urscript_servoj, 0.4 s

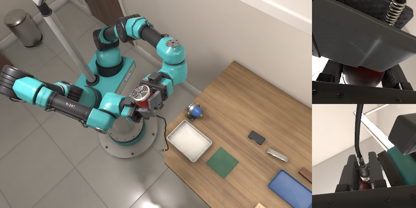R joints 3 7 105 159 42 -2, 646 -271 599, 94 8 35, -8 100 -2, 19. L joints -34 52 32 87 65 -93, 628 -277 664, -15 -93 34, 97 -8 21, 60. Camera 952 -580 1396, -33 36 -87, 89 42 -16
servoj([0.0576, 0.1245, 1.8362, 2.7683, 0.7375, -0.0273]) # right
rq_move(205) # right
servoj([-0.5964, 0.9121, 0.5578, 1.5201, 1.1272, -1.6303]) # left
rq_move(91) # left

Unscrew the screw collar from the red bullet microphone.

servoj([0.0640, 0.1254, 1.8165, 2.7037, 0.7264, 0.0399]) # right
rq_move(165) # right
servoj([-0.5947, 0.9131, 0.5623, 1.5232, 1.1279, -1.6354]) # left
rq_move(118) # left
